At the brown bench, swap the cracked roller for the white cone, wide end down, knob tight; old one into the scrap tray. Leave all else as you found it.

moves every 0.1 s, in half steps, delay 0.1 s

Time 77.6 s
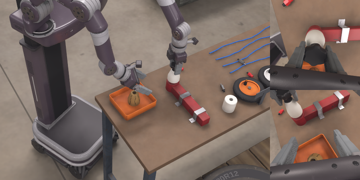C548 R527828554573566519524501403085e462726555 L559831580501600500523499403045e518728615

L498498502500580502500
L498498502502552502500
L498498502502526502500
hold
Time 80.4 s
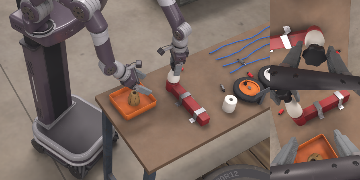C548 R527828554573566519524501403085e462726555 L558831580500600500471500596058e519728615

L498498502500452498460
L498498502500492500460
L498498502500530500460
L498498502500566500490
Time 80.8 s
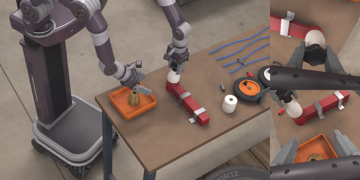C548 R527828554573566519524501403085e462726555 L559831580500600500439500579045e519728615

L496498502500592502490
L496498502498602502490
L496498502498604502500
L496498502498604502500
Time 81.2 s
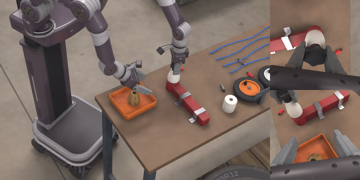C548 R528828554573566519524501403085e462726555 L559831580500600500496500600045e518728615

L496498502498604502500
L496498502498604502500
L496498502498602502500
L496498502498602502500
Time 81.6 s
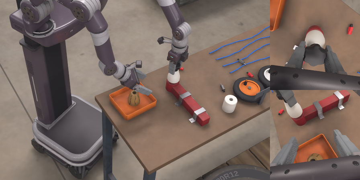C548 R528828554573566519524501403085e462726555 L559831580500600500569500572045e518728615

L496498502498604502500
L496498502500604502500
L496498502500606504500
L496498502500606504500
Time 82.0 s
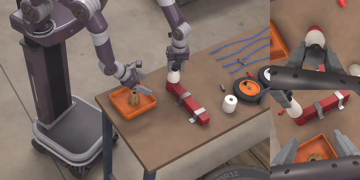C548 R528828554573566519524501403085e462726555 L559831580501600500600499503045e518728615

L496498502500604504500
L496498502500604504500
L496498502500604504500
L496498502500604504500
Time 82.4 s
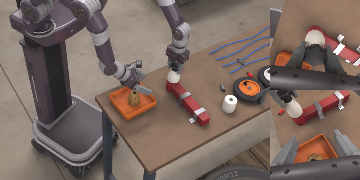C548 R527828554573566519524501403085e462726555 L559831580501600500572499430045e518728615

L496498502500600504500
L496498502500584504500
L496498502500566502500
L496498502502558502500
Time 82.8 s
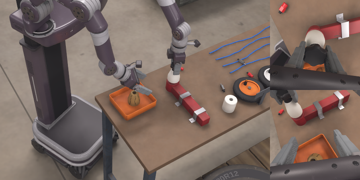C548 R527828554573566519524501403085e462726555 L559831580501600499508499400045e518728615

L496498502502556502500
L500498500500538500500
L496498502500516500500
hold
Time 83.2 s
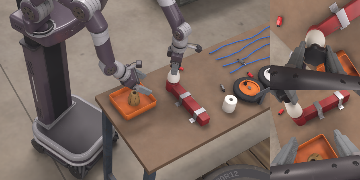C548 R528828554573566519524501403085e462726555 L559831580500600500477500403045e518728615

hold
L498498502500510500535
hold
hold
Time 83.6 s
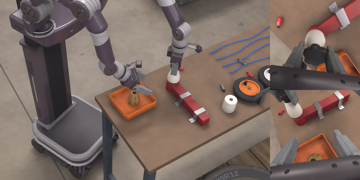C548 R527828554573566519524501403085e462726555 L559831580500600500475500403065e518728615

hold
L498488500500502500514
L498468500
L500448504498500496500
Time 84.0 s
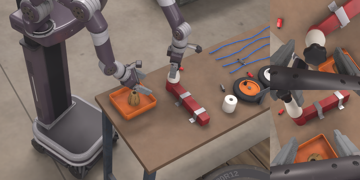C548 R528828554573566519524501403085e462726555 L559830580500600500472500404094e518728615

L503430510491498493500
L505432518487496487500
L512450523482492479500
L514470527480490475500
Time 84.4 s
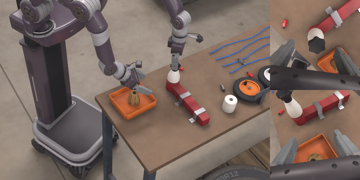C548 R527828554573565519525501403085e462726555 L559817582506600494474496404094e515716619

L514480527480490473500
L512482527480492473500
L512482527480492475500
L514484529482490475500
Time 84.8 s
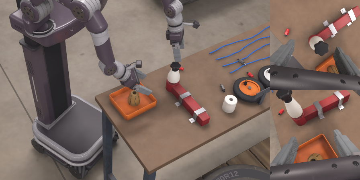C548 R528828554573566519525501403085e462726555 L563812587526594480479485403094e510706627

L512484529482490473500
L512484527482490473500
L512484527482492475500
L510484525484494479500
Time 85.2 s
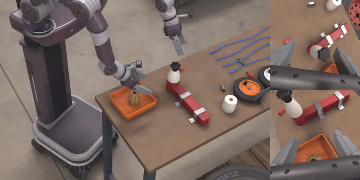C548 R527828554573566519525501403085e462726555 L566809593545584470482475405094e507703633

L508488519489494483500
L503492510495496490500
L500496504
L500498502500500498500
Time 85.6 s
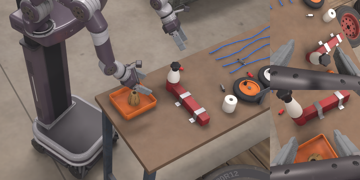C548 R528828554573566519525501403085e462726555 L568806597556575465482469407094e506703636

hold
hold
hold
hold
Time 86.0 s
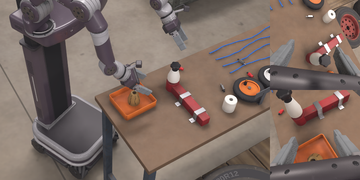C548 R528828554573566519524501403085e462726555 L568806597557574465482469407094e506703636

hold
hold
hold
hold
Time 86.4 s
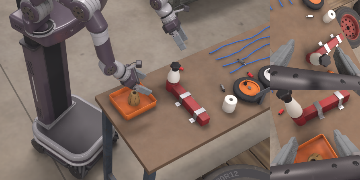C548 R527828554573566519524501403085e462726555 L568806597557574465482469407094e506703636

hold
hold
hold
hold
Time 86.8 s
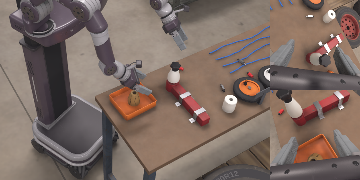C548 R528828554573566519524501403085e462726555 L568806597557574465482469407094e506703636

done
